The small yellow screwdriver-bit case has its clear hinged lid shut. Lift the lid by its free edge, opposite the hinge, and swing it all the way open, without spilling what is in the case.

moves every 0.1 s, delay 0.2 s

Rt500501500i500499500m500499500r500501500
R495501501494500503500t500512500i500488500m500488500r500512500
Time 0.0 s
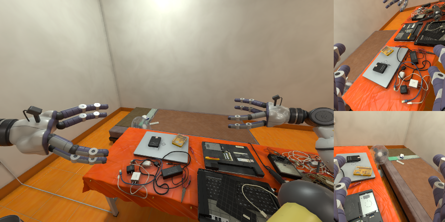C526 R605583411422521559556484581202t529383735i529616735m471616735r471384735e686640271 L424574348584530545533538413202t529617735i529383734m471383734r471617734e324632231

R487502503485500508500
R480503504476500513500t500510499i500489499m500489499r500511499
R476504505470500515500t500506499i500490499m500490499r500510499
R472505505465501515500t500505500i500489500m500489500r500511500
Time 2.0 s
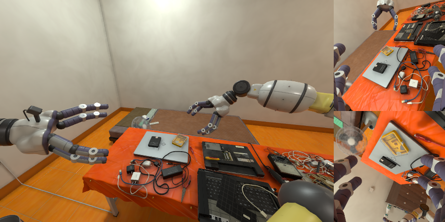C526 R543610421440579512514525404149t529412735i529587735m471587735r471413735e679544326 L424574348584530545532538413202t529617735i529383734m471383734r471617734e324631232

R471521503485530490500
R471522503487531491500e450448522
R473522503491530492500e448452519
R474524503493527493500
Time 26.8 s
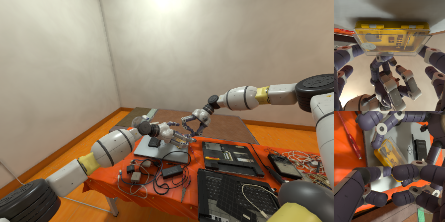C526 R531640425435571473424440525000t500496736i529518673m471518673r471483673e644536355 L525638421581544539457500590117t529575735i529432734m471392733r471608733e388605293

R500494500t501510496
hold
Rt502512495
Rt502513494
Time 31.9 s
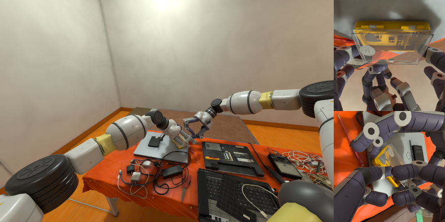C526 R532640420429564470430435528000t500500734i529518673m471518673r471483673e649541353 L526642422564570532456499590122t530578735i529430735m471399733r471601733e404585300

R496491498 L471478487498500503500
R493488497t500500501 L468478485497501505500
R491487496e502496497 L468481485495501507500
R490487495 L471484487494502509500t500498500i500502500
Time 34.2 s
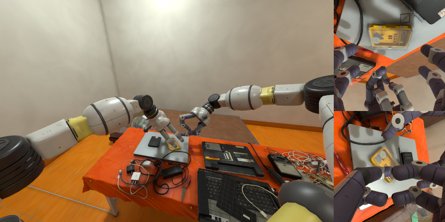C526 R524630416429564470430435528000t500500735i529518673m471518673r471483673e648535352 L502629411549584524456500590126t530573736i529421736m471405735r471595735e389565298

Lt500479499i500514500m500495500r500505500
Lt500479498i500514500m500495500r500505500
Lt500481498i500514499m500495500r500505500
Lt500489499i500513499m500495500r500505500
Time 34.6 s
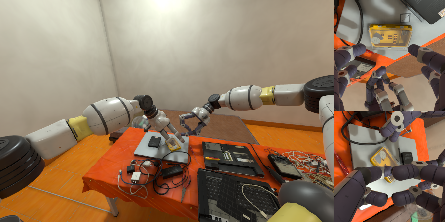C526 R524630416429564470430435528000t500500735i529518673m471518673r471483673e648535352 L502629411549584524456500590082t530546735i529438736m471399735r471601735e389565298

Li500512499m500495500r500505500
Li500510500m500495500r500505500
Li500510500m500496500r500504500
Li500510500
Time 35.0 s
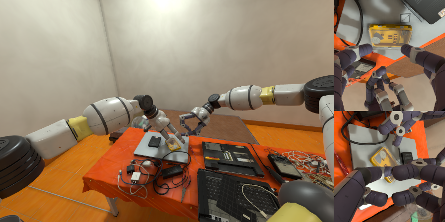C526 R524630416429564470430435528000t500500735i529518673m471518673r471483673e648535352 L502629411549584524456500590062t530538734i529451735m471393735r471607735e389565298

R499500500
R494499498
R488498495
R484497492 L498501499
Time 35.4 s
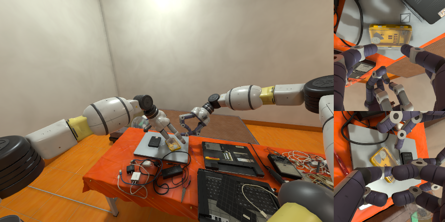C526 R523630416429564470430435528000t500500735i529518673m471518673r471483673e648535352 L502629411549584524456500590052t530538734i529460735m471391735r471609735e389565298

R482498491 L496503498
R481500490 L494505497
R482502491 L494506497
R485502493e498502502 L493507497
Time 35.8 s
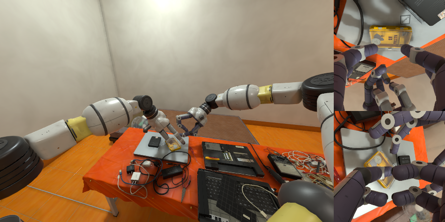C526 R514629412429564470429435528000t500500735i529518673m471518673r471483673e645533353 L500631410549584524456500590052t530538734i529461735m471391735r471609735e387566297

R490501495e500503501 L494507497
R500500500 L493508497500500499500
R510498505 L492510497501500497500
R522495511 L491511497502500496500
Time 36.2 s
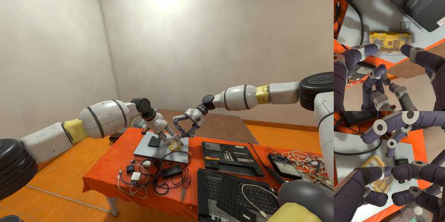C526 R512630410429564470429435528000t500500735i529518673m471518673r471483673e644533353 L498634409550583525456500590052t530538734i529461735m471391735r471609735e384567296

R531492515 L492511496502500496500
R538485518 L494511496502501496500
R542478520e515503491 L495511497501501495500
R543472521e513499490 L495512498501500495500
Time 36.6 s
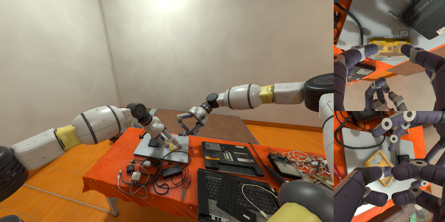C526 R523626416429564471430434528000t500500735i529518673m471518673r471483673e649533351 L495637408554580527456499590052t530538734i529461735m471391735r471609735e376573293

R543471521e509499493 L496510498501500496500
R537470518e505495494 L497506498502500496500
R532473515e502496497 L496502499502500496500
R522479511e499496499 L494501497502500496500
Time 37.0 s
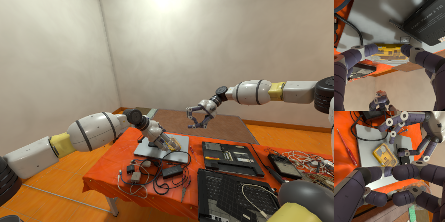C526 R541614424428564471430434528000t500500735i529518673m471518673r471483673e654533347 L493641407558576529456499590052t530538734i529461735m471391735r471609735e370579291

R515485508e498496500 L491501496501500496500
R507491504 L490500495
L491497496
L492492497
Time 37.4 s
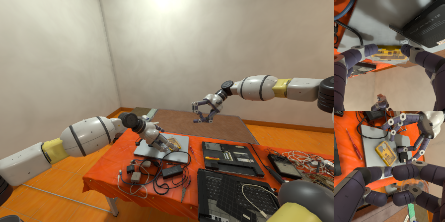C526 R548608428429564471430434528000t500500735i529518673m471518673r471483673e655533346 L491641406562572531456500590052t530538734i529461735m471391735r471609735e365582288

L494487497500501500500
L498489498
hold
hold
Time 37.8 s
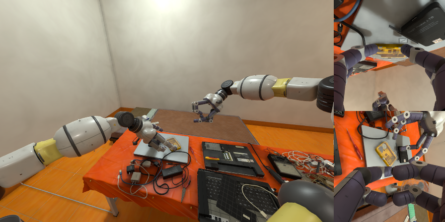C526 R548608428429564470430435528000t500500735i529518673m471518673r471483673e654532347 L488637405562572531457499590052t530538734i529461735m471391735r471609735e362581287

hold
Lt500516500i500491500m500503499r500498499
Lt500522503i500486502m500506501r500494501
Lt500522502i500486502m500506501r500494501
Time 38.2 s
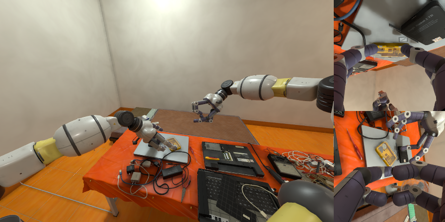C526 R548608428429564470430435528000t500500735i529518673m471518673r471483673e654532347 L488637405562572530457500590065t530548735i529456735m471393735r471607735e362581287

Lt500522501i500486502m500507501r500493501
Lt500518499i500486501
Lt500517498i500487500m500505500r500495500
Lt500510498i500489499m500505500r500495500
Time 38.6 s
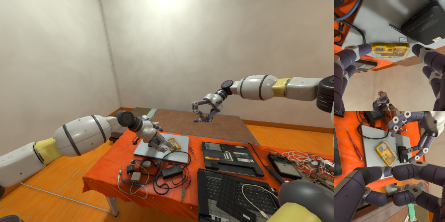C526 R548608428429564470430435528000t500500735i529518673m471518673r471483673e654532347 L488637405562572530457500590111t530575736i529438737m471400736r471600736e362581287

Li500489499m500505500r500495500
Li500489499m500505500r500495500
Li500490499m500505500r500495500
Li500491498m500505500r500495500
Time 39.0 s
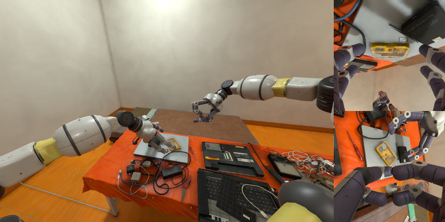C526 R548608428429564470430435528000t500500735i529518673m471518673r471483673e654532347 L488637405562572530457500590130t530582735i529426736m471406736r471595736e362581287

Lm500504499r500496499
R500501500 L500500501t500499500i500497499
R500506501 L505498505t500502500i500501500m500498499r500502499
R500513502501500499500 L512496509500501500500t500495500i500510500m500507501r500493501
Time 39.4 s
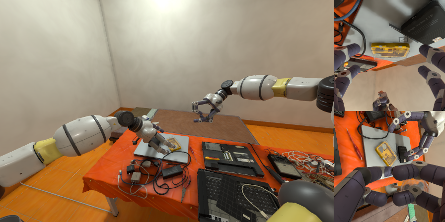C526 R548608428429564470429435528000t500500735i529518673m471518673r471483673e654532347 L488637405562572530457500590139t530582734i529418735m471411735r471589735e362581287

R500520503 L522496512t500499500i500500499m500505500r500496500
R500523502501501498500 L529496514501501499500i500497500r500496500
R500527503501501497500 L534499516t500502500m500503499r500497499
R500529503501501497500 L535504516501499499500t500499500i500505500m500506500r500494500
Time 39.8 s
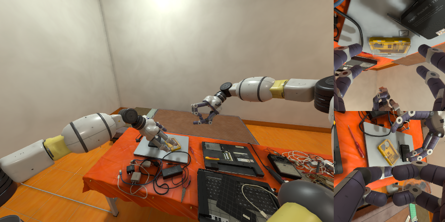C526 R548615429430565471428436527000t500500735i529518673m471518673r471483673e653534348 L496636409564572529458500591135t530581735i529420734m471416735r471585735e371581291

R500530503501501497500 L534509516t500490500i500518500m500517500r500483500
R501530503502501498500 L530514514502499499500t500501500i500499500m500499500r500499500
R500527503502501498500e499509504 L521516511m500495500r500504500
R500525503502501497500e499509504 L514517508502498499500t500506500
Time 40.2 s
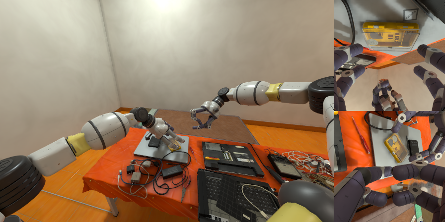C526 R548628430432568472426438527000t500500735i529518673m471518673r471483673e650536350 L510639415565571528459501591121t530576735i529429735m471427735r471574735e386583296

R500521503e498505503 L508514504502498499500
R500515502501501498500 L504510502
R501509501
L500502500
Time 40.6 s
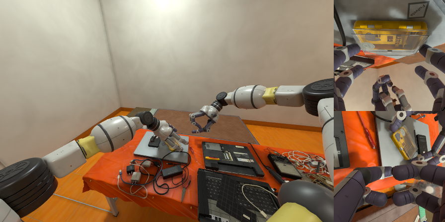C526 R548637431434570473425440527000t500500735i529518673m471518673r471483673e649538352 L514644418565570530458500591137t530582735i529419735m471419735r471581735e390587297

hold
L500500500
Lt500490500i500506500m500505500r500495500
Lt500484500i500512500m500511500r500489500
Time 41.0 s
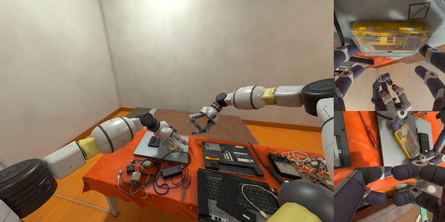C526 R548638431434571474425440527000t500500735i529518673m471518673r471483673e649538352 L514645418565570531458500591137t530582735i529419735m471419735r471581735e390587297

Lt500487500i500512500m500512500r500489500
Lt500506500i500501500m500501500r500499500
Lt500499500i500513500m500509500r500491500
Lt500487499i500526498m500522498r500478498
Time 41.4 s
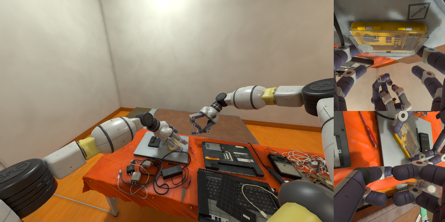C526 R548638431435571474425440527000t500500735i529518673m471518673r471483673e649538352 L514645418565570530458500591122t530572735i529425735m471429735r471572735e390587297

Lt500474497i500538495m500536495r500464495
Lm500527496r500473496
Lt500472497i500537495m500516497r500484497
Lt500478498i500529497m500497501r500503501
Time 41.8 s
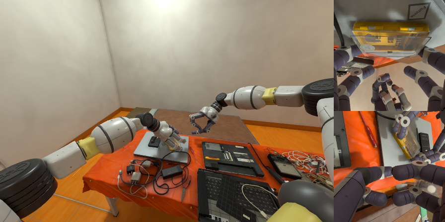C526 R548638431435571474425440527000t500500735i529518673m471518673r471483673e649538352 L514645418565570531458500591117t530573734i529430734m471462731r471539731e390587297

Lt500483499i500522498m500487503r500513503
Lt500485500i500520499m500488503r500512503
Lm500487502r500513502
Lm500486502r500514502
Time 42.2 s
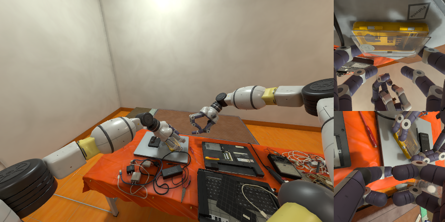C526 R548638431435571474425440527000t500500735i529518673m471518673r471483673e649538352 L514645418565570531458500591118t530572734i529429734m471453733r471548733e390587297

Lt500485499m500486501r500514501
Lm500486501r500514501
Lm500486500r500514500
Lm500486500r500514500
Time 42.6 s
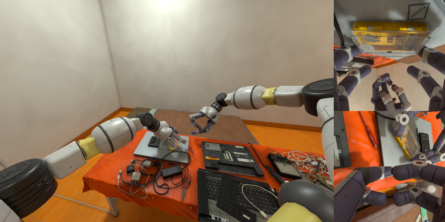C526 R548638431435571474425440527000t500500735i529518673m471518673r471483673e649538352 L514645418565570530458500591118t530572735i529429735m471434735r471566735e390587297

Lm500486499r500514499
Lm500486499r500514499
Lm500486499r500514499
Lm500486498r500514498
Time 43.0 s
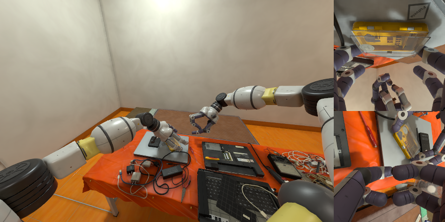C526 R548638431435571474425440527000t500500735i529518673m471518673r471483673e649538352 L514645418565570530458500591118t530572735i529429735m471417734r471583734e390587297

hold
hold
R498501498 L503499501501500498500
R496501497 L506498502502500496500
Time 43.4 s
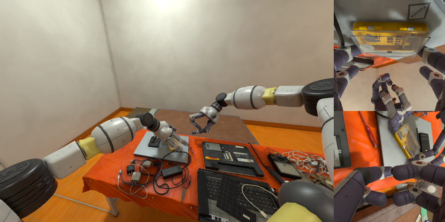C526 R548638431435571474425440527000t500500735i529518673m471518673r471483673e649538352 L514645418565570530458500591118t530572735i529429735m471406733r471594733e390587297

R493502494 L509497503503500495500
R490502492501500499500 L511496503503500494500
R486503489 L513495503503500493500
R485503488 L512495504504500492500
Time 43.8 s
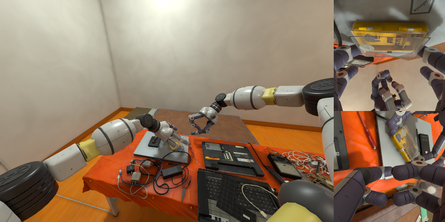C526 R544639428435572474424441526000t500500735i529518673m471518673r471483673e649538352 L519643419570563532458500591118t530572735i529428735m471406732r471595733e390591296

R485503489500500499500 L512496504504500492500
R486503489500500499500 L511496504504499492500
R486504490 L510496503503499493500
R488507490500500499500e500501500 L507497502503499495500
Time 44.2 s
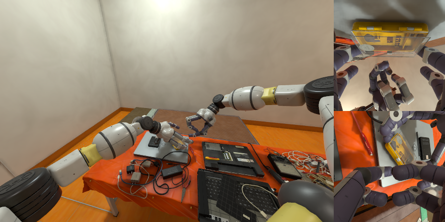C526 R538640424436573475423442526000t500500735i529518673m471518673r471483673e649535351 L524641421576554535458500591118t530572735i529428735m471406732r471595733e391597295

R490507493e500502500
R493505494 L501500500
L500499500500500499500
hold
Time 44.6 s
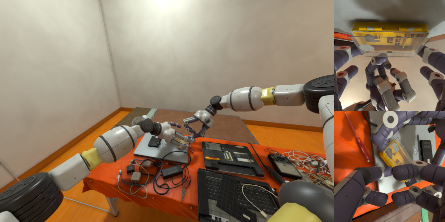C526 R535642421437573475423442526000t500500735i529518673m471518673r471483673e648535351 L525640421578551537457499590118t530572735i529428735m471405732r471595733e391600295

R500500500
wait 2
R498500499
R497501498
R497502497 L501501500500500501500
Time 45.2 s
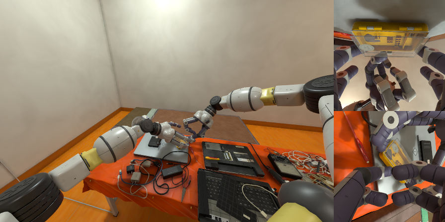C526 R534642421437573475423442526000t500500735i529518673m471518673r471483673e648535351 L526640421578550537458500591118t530572735i529428735m471405732r471595733e391601294

R498502497
R497501497501500500500 L501500500500500501500
R497499498
R497498499t500501500 L500500501500500501500
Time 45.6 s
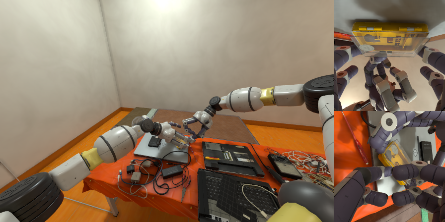C526 R533643419437573475423442526000t500500735i529518673m471518673r471483673e648535351 L526640421578551537458500591118t530572735i529428735m471405732r471595733e391600295

R496498499499500501500 L502501501499500501500
R497498499499500502500 L503501501499500502500
R497497499498500504500t501503499 L503501501499500503500
R498497499498500505500 L505503502498500505500
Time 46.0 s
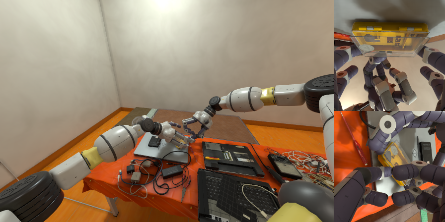C526 R532642419436573475423442526000t499497736i529518673m471518673r471483673e648535351 L526640421577553536458500591118t530572735i529428735m471405732r471595733e392598295

R500499500498500505500 L505505502497500507500
R502500500498500505500 L506505502496500508500
R501499500498500505500 L505505502496499509500
R502501501499500504500t501500500 L505505503497499509500
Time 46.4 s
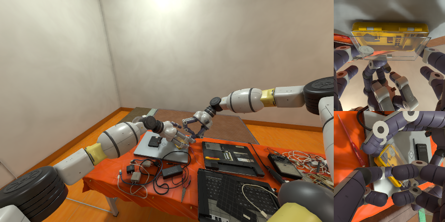C526 R532641419432568473427438528000t500501735i529518673m471518673r471483673e650538352 L527642422572561533458500591118t530572735i529428735m471405732r471595733e399593298

R502502501499500504500 L504504502497500508500
L503502501498500505500
Rt500499500
hold
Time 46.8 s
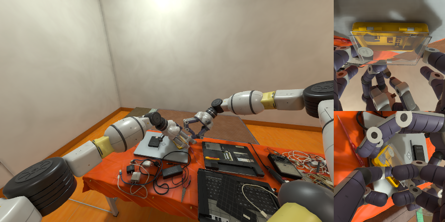C526 R532641419429564472430434528000t501501734i529518673m471518673r471483673e651541351 L528644423566569530458500591118t530572735i529428735m471405732r471595733e407586300

hold
hold
hold
Lt500493500i500511500m500493499r500507499
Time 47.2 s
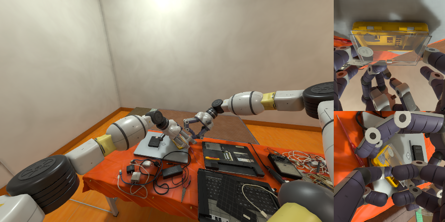C526 R532641419428564472430434529000t500500734i529518673m471518673r471483673e651541352 L528645422565570530458500591118t530572735i529428735m471405732r471595733e407586300

Lt500501500i500501500m500501500r500499500
Lt500502500i500498500m500499500r500501500
Lt500504500i500496500m500499500r500501500
Rt499500501 Lt500510500i500487500m500496501r500504501
Lt500513500i500482500m500502501r500499501
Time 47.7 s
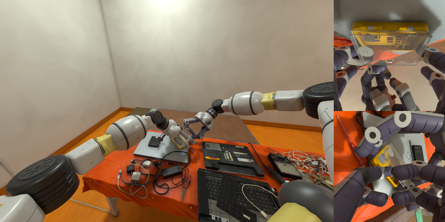C526 R532641419428564472430434529000t500500734i529518673m471518673r471483673e651541351 L529645423565569530458500591125t530576735i529425735m471402732r471598732e407586300

Lt500510500i500487500m500507502r500493502
Lt500506500i500495500m500508502r500491502
Rt501500499 Lm500506501
hold
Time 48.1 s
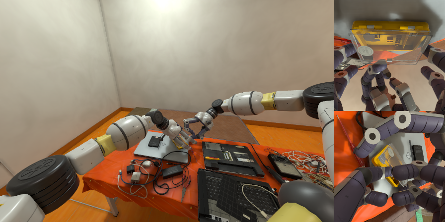C526 R532641419428564472430434529000t499500735i529518673m471518673r471483673e651541351 L529645423565569531458500591152t530588735i529410735m471407734r471593734e407586300

hold
hold
R498499499 L499499500
R497498498500501500500 L498498499
R497497498 L494493497
